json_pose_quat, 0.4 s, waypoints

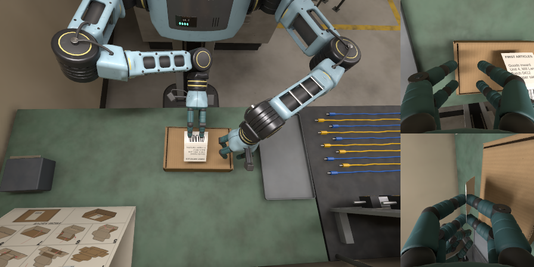R 467 -15 189, 85 -4 -53, -53 2 -85, 0, tips 19 -7 130, 19 4 130, -19 4 130, -19 -7 130. L 525 102 169, 8 -13 -99, -5 -99 12, 30, tips 19 23 131, 19 -23 131, -19 -23 131, -19 23 131. Base. Camera 667 -48 795, -31 7 -95, 4 100 6
{"right": {"position": [0.467, -0.015, 0.189], "rotation": [0.336, -0.605, 0.631, -0.352], "gripper": 0.000, "thumb": [0.019, -0.007, 0.130], "index": [0.019, 0.004, 0.130], "middle": [-0.019, 0.004, 0.130], "ring": [-0.019, -0.007, 0.130]}, "left": {"position": [0.525, 0.102, 0.169], "rotation": [0.062, 0.997, -0.021, 0.043], "gripper": 0.030, "thumb": [0.019, 0.023, 0.131], "index": [0.019, -0.023, 0.131], "middle": [-0.019, -0.023, 0.131], "ring": [-0.019, 0.023, 0.131]}, "base": [0.000, 0.000, 0.000]}

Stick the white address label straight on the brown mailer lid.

{"right": {"position": [0.466, -0.016, 0.188], "rotation": [0.337, -0.607, 0.630, -0.347], "thumb": [0.019, 0.007, 0.122], "index": [0.019, -0.016, 0.118], "middle": [-0.019, -0.015, 0.118], "ring": [-0.019, 0.016, 0.117]}, "left": {"position": [0.525, 0.101, 0.170], "rotation": [0.061, 0.997, -0.020, 0.045], "gripper": 0.029, "index": [0.019, -0.022, 0.131], "middle": [-0.019, -0.022, 0.131]}, "base": [0.001, 0.000, 0.000]}
